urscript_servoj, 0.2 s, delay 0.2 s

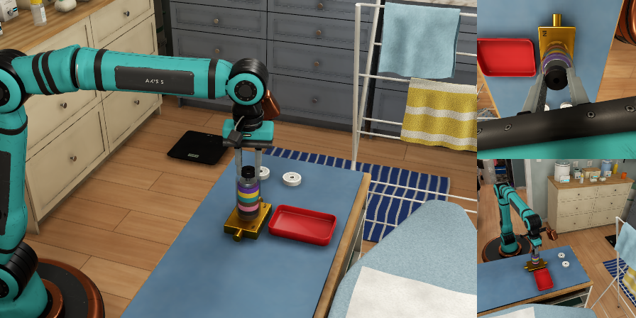R joints 6 8 84 0 87 -90, 741 -67 167, 0 0 -100, -100 9 0, 31. Camera 759 -1250 937, -3 85 -53, 100 3 -1
servoj([0.0994, 0.1441, 1.4676, 0.0019, 1.5264, -1.5768])
rq_move(184)

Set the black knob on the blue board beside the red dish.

servoj([0.1065, 0.1519, 1.4247, 0.0021, 1.5629, -1.5563])
rq_move(205)
